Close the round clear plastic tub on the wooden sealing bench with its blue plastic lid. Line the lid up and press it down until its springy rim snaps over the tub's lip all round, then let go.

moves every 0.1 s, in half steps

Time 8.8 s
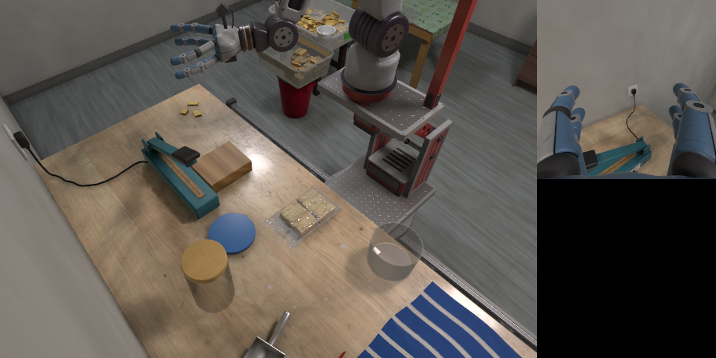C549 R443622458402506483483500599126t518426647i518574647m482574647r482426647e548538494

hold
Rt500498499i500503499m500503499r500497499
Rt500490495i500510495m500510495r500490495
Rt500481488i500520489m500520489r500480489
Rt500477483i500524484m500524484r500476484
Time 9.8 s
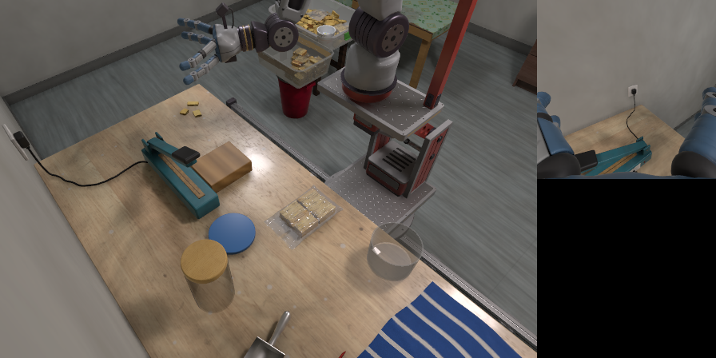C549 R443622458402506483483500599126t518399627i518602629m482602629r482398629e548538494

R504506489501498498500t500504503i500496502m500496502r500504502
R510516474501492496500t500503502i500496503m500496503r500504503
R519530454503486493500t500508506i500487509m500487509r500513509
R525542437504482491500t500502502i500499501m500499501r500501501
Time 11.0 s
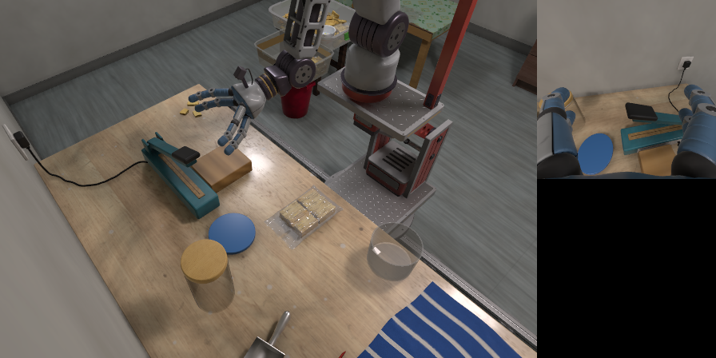C549 R461652420418530452449497586126t518417641i518583641m482583641r482417641e539545476

R544574438510480485500t500500499i500499500m500499500r500501500
R547576441510480485500i500504498m500504498r500496498
R546578445509480484500t500495498
R542582450508482486500
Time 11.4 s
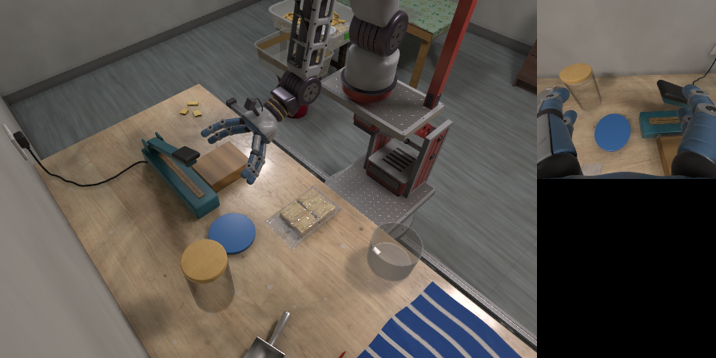C549 R471667409428541444438498578126t518415640i518584640m482584640r482416640e535551466

R535588451510484487500
R528592453510484487500
R515596457510486487500
R504600458510490487500
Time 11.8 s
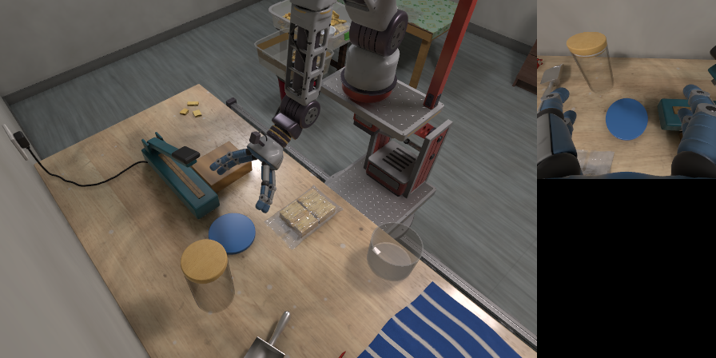C549 R476687399438551440430498571126t518415640i518584640m482584640r482416640e528561454

R492600462507492488500
R479598466506494490500
R472592474
R470578477501500496500
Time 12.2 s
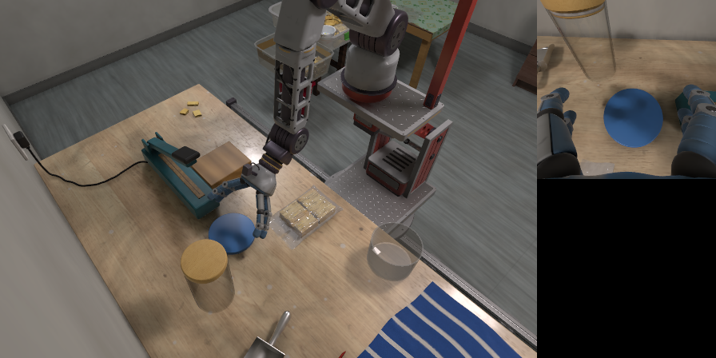C549 R472706393443556440428499569126t518415640i518584640m482584640r482416640e519576444

R474560485501502496500
R478544489
R485528494
hold
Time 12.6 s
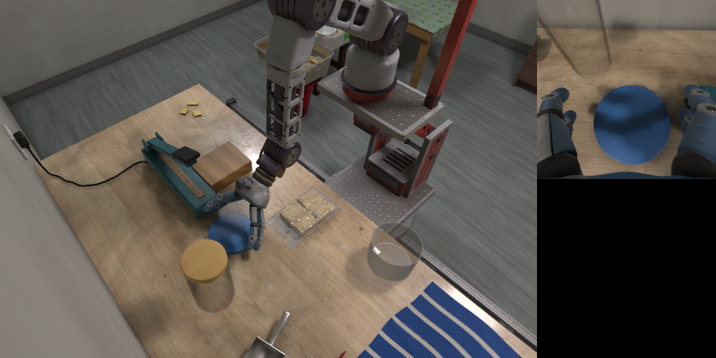C549 R468714391443557441428500570126t518415640i518584640m482584640r482416640e514585440

hold
hold
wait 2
R501504503
R500508506
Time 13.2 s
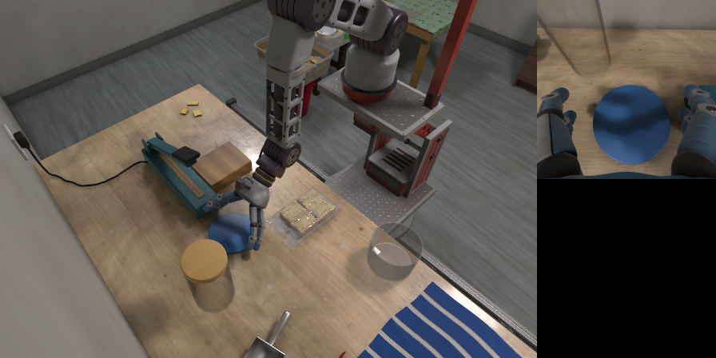C549 R468714391443557441428500570126t518415640i518584640m482584640r482416640e514585440

R498512506
R498510506
R499510504
R500512504
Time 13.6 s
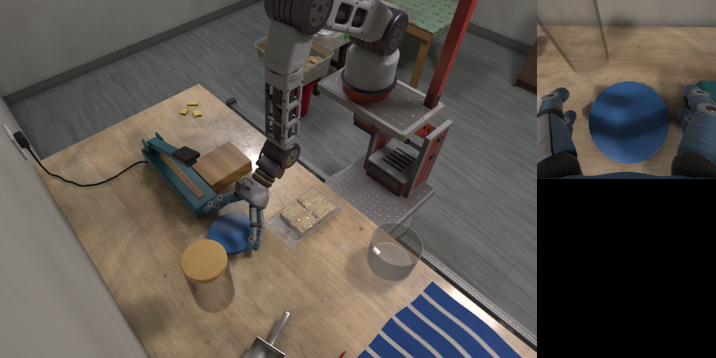C549 R468716392443557441428500570126t518415640i518584640m482584640r482416640e513587440

R499512502
R499512502
R499512502
R499512502
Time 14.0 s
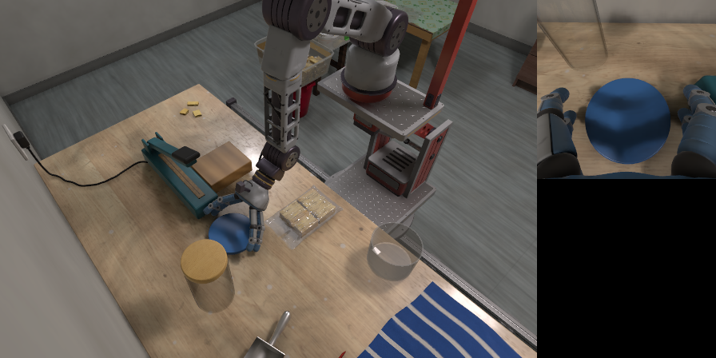C549 R468719392443557441428500570126t518415640i518584640m482584640r482416640e512590439

R500512500
R500512500
R500514500
R500512500
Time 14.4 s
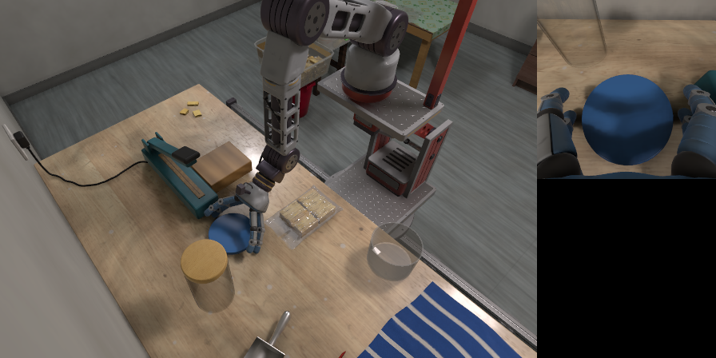C549 R468721393443557441428500570126t518415640i518584640m482585640r482415640e511592438

R500512500
R500500500
hold
hold
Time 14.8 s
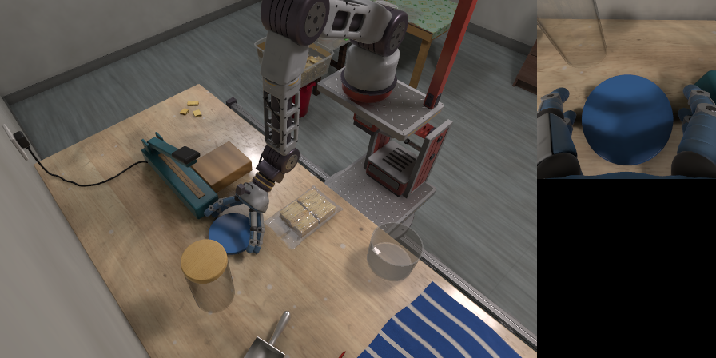C549 R468721393443558441428500570126t518415640i518584640m482585640r482415640e511592438

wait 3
R500496500t500505503i500498502m500498502r500502502
R500492500t500508505i500494504m500494504r500506504
R500490500t500511506i500491506m500491506r500509506
R500492500t500510504i500489505m500489505r500511505
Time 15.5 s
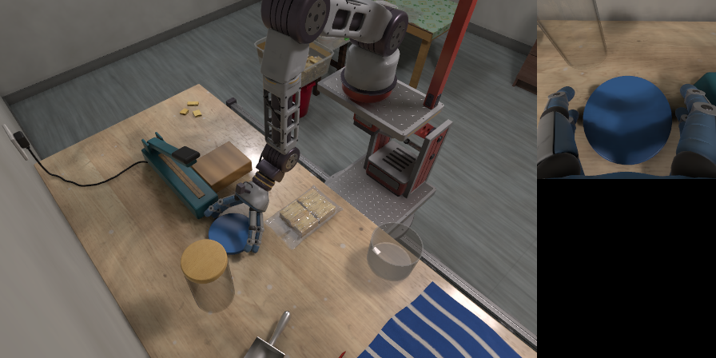C549 R468720393443557441428500570126t518422644i518580643m482580643r482420643e511591439

Rt500508502i500488503m500488503r500512503
R500498500t500505501i500488502m500488502r500512502
Ri500494500m500494500r500506500
Rt500503500i500495500m500500501r500500501
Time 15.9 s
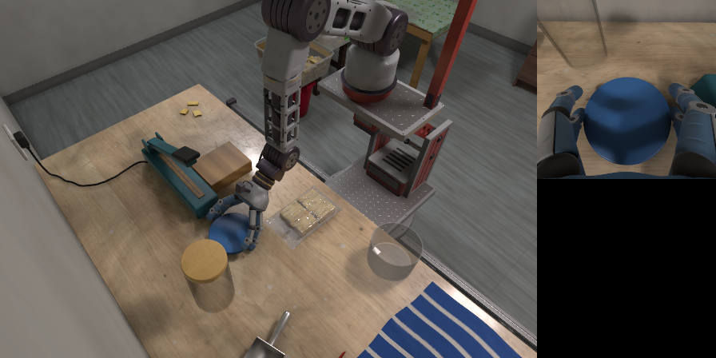C549 R468719393443557441428500570119t518431647i518566647m482570646r482430646e511590439

Rt500503500i500496500
Rt500503500m500500501r500500501
Rt500503500
Rt500503500
hold
Rt500498500i500498500m500497501r500503501
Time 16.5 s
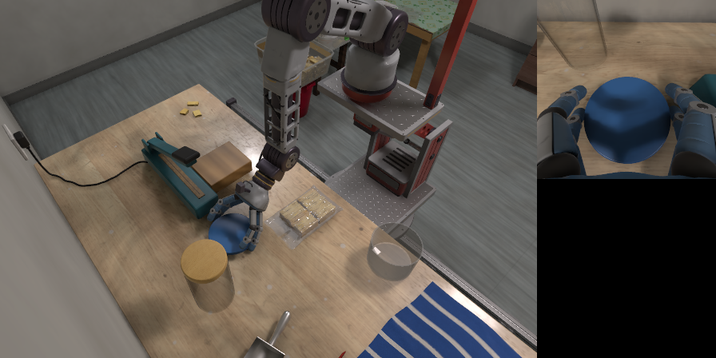C549 R468719393443557441428500570110t518437647i518562647m482572646r482428646e511590439

Rt500503501i500491501m500489503r500511503
Rt500509502i500482502m500480505r500519505
Rt500514502i500478502m500474505r500526505
hold
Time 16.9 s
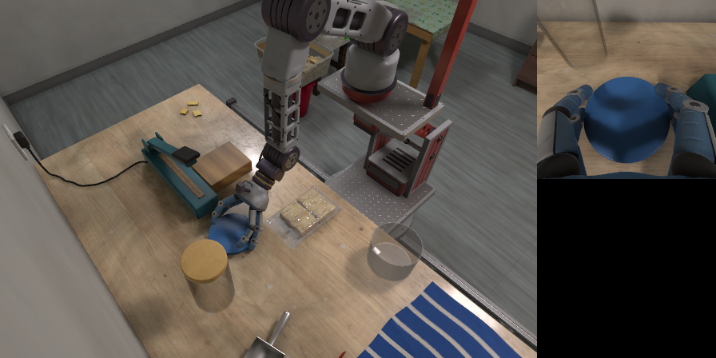C549 R468719393443557441428500570082t518446649i518544649m482570647r482430647e511590439

hold
R500482500
R500462500t500489498i500523498m500491500r500509500
R504436500m500490499r500510499
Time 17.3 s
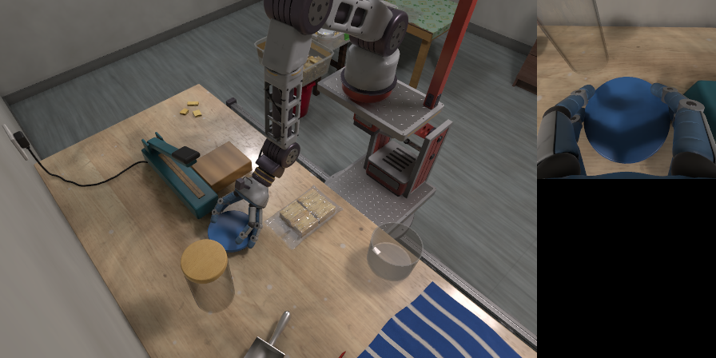C549 R468715393443557441428500570089t518444648i518549649m482570646r482430646e512587440

R512420498500498500500m500488499r500512499
R528404494500498500500t500496499i500508498m500487500r500513500
R546404493503500499500m500485502r500515502
R570418492503498497500m500484503r500516503
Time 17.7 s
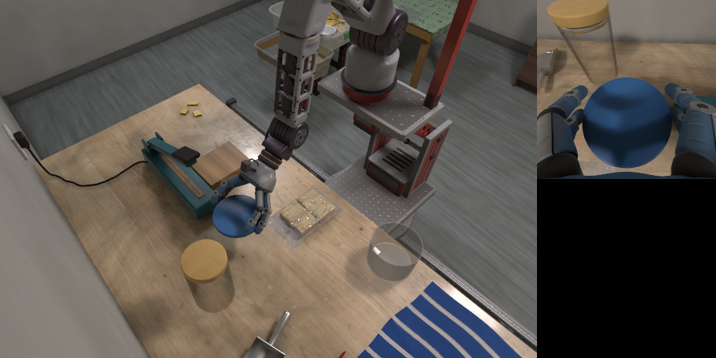C549 R475696392443558441428500569108t518438647i518562647m482570643r482430643e522571447

R588436490503496497500m500482504r500518504
R602460487503494497500m500481504r500520504
R607476485503492497500m500479505r500521505
R611492487503490497500m500478505r500523505
